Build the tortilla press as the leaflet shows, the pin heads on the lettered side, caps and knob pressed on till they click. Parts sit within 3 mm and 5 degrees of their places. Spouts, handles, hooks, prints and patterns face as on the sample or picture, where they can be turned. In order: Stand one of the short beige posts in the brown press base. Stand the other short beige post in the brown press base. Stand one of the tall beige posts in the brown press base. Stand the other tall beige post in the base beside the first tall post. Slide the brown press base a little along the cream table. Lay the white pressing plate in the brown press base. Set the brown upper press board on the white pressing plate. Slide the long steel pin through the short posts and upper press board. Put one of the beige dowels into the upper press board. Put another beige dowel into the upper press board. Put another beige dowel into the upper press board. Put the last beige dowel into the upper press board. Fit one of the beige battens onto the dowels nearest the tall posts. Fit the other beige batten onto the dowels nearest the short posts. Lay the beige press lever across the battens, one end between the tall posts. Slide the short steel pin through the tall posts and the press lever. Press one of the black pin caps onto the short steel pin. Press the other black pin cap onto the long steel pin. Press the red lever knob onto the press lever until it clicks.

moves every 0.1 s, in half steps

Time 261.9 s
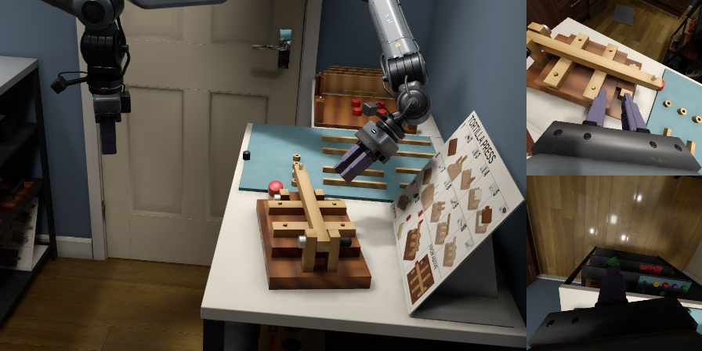C527 R429641550500600500473500596000e362546561 L552659572432570480472501596029e568564650

L494498506506498498500
L487498517512496495515
L480496532520492493500e513474511
L471496542527490490500e513474511
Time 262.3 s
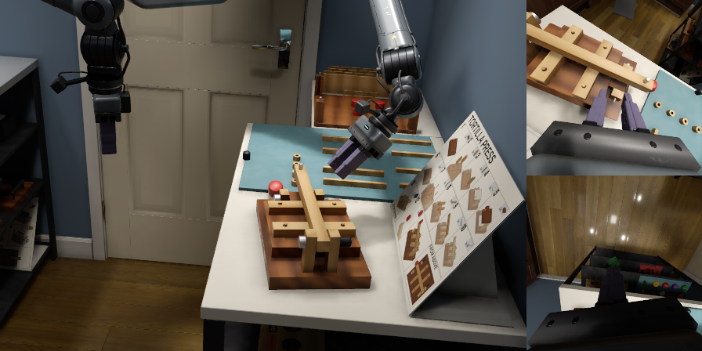C527 R429641550500600500473500596000e362546561 L548658577436575485468491594030e570560652

L465494547529490488500e511472511
L465494549531488488500
L466494551531488488500
L466494551531488486500
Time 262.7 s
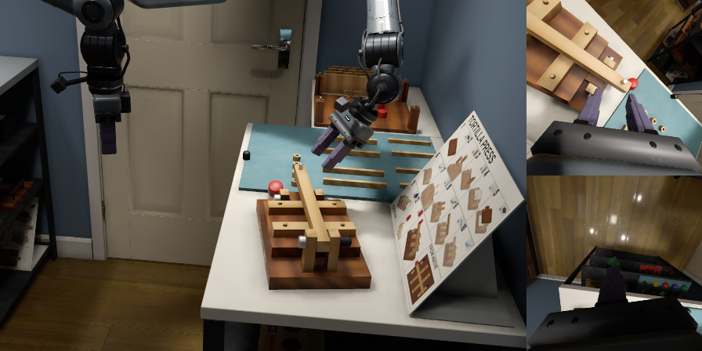C527 R429641550500600500473500596000e362546561 L540657588444583498457473586044e572554654

L465496549531486484500
L465498549529486484500
L465498549529486484500
L466498551529486484500
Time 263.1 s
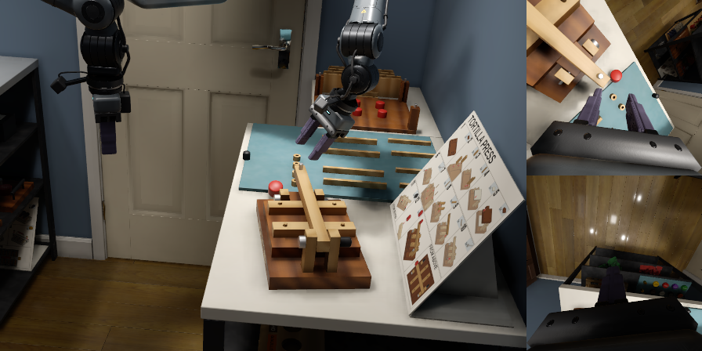C527 R429641550500600500473500596000e362546561 L534656598454588510446463575044e571549653

L465498549529486482500
L467500548529486482500
L465500549527486482500
L466500551525486480500
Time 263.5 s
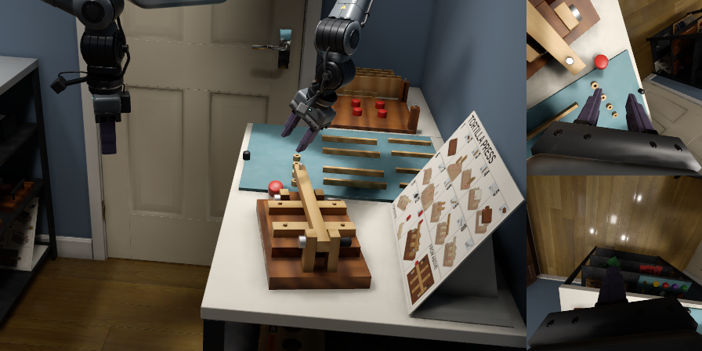C527 R429641550500600500473500596000e362546561 L525656610466590526431457558044e569548650

L466500551524486478500
L465500549526484478500
L466498551526484478500
L466498551524486478500
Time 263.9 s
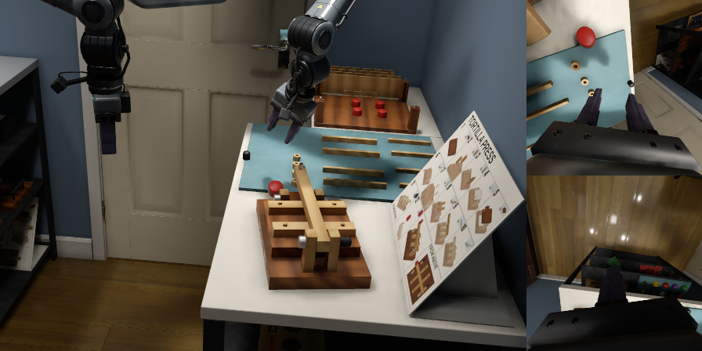C527 R429641550500600500473500596000e362546561 L517656621477589540417461540044e565548645

L465498549522486476500
L465498549522486476500
L467498548522486476500e468504468
L467498548522486474500e461500463
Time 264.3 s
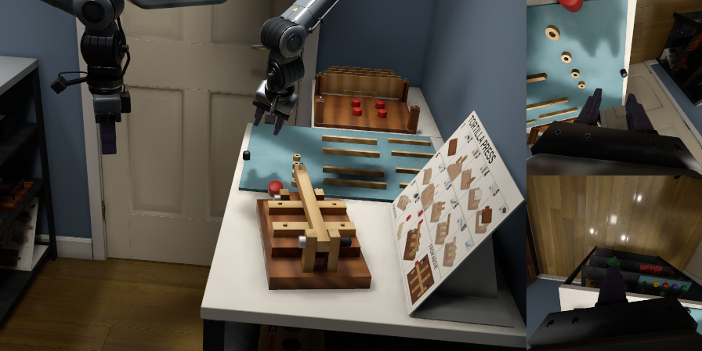C527 R429641550500600500473500596000e362546561 L510656632488584553407472525044e559550639

L467496548520488474500
L465498547520488474500
L467504546518488475500e458514467
L469510542516490475500e449510466
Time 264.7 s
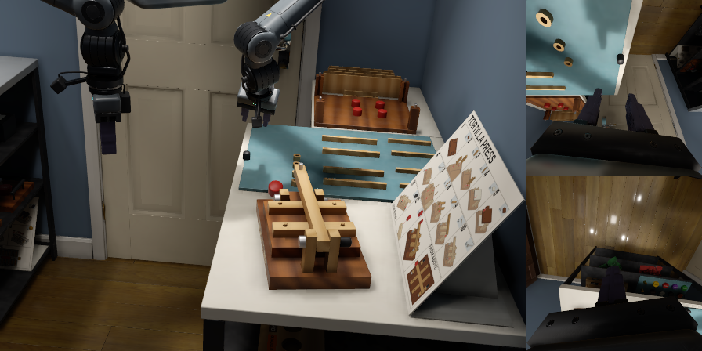C527 R429641550500600500473500596000e362546561 L503656642499577564402488513044e550553632

L475520538516490477500e452526469
L476532532513492481500e458540479
L485536521507496487500e469538486
L493532511504498494500e482526495
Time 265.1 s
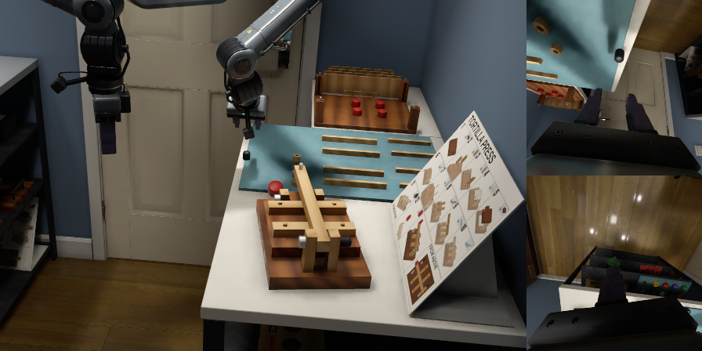C527 R428641550500600500473500596000e362546561 L498663648505571570400500508044e541560627

L498520504
hold
hold
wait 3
L502500498
